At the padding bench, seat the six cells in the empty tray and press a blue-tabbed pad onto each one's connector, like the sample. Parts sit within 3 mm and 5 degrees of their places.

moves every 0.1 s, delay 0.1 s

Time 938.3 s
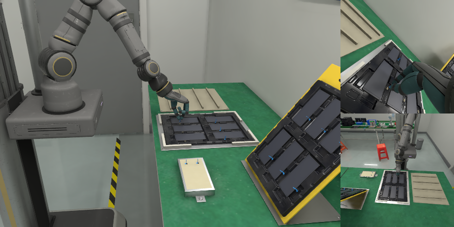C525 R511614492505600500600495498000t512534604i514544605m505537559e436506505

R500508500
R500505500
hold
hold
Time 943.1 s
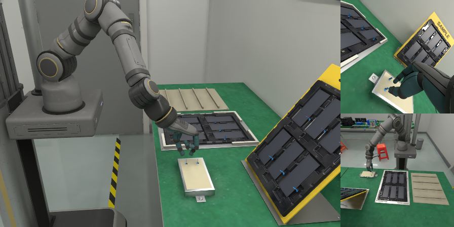C525 R514608422505600500600495498004t513527604i513552605m505537562e450516472

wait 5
R500507500499501500500t500505500i501495500
R500514500
R499517500t500505500i501495500
R500514499t500505500i501494500
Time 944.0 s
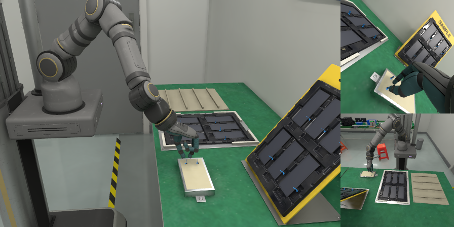C525 R514611422505600500600495497000t513531605i514548606m505537562e451517472

Rt500505500
hold
Rt500503499i500496499m500500499
hold
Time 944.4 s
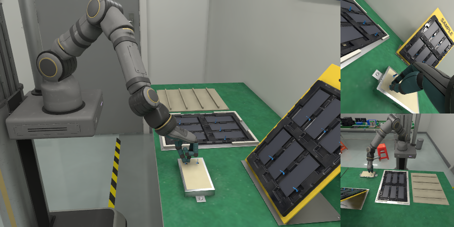C525 R514613422505600500600495497000t513534605i514544606m505537562e452518471

Rm500500498
R500500500
Rm500500498
hold
hold
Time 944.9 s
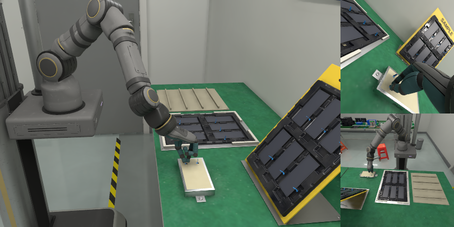C525 R514613422505600500600495497000t513534605i514544606m505537560e452518471

R500494500
R500489501
R500486507
R500487515
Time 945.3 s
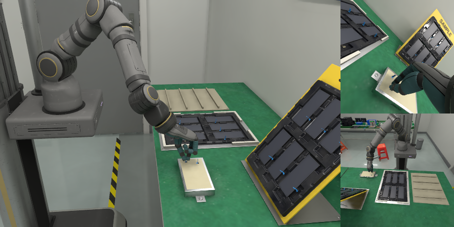C525 R514611422506600500600494497000t513534605i514544606m505537559e451517471

R500490530
R500493546e486482524
R500497561
R500499570
